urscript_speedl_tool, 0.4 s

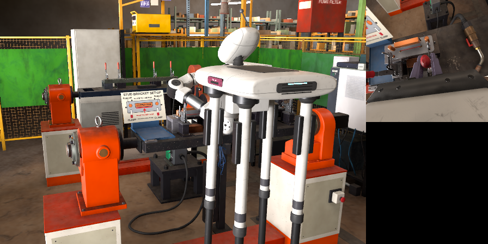R 200 365 2255, -28 73 63, 92 2 38, 19. Base. Camera 1602, 0 24 97, 100 0 0

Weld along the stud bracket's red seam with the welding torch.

speedl(in_tool([0.000, 0.000, 0.000, 0.00, 0.00, 0.00]), a=5)
rq_move(137)
set_base([0.000, 0.000, 0.000])
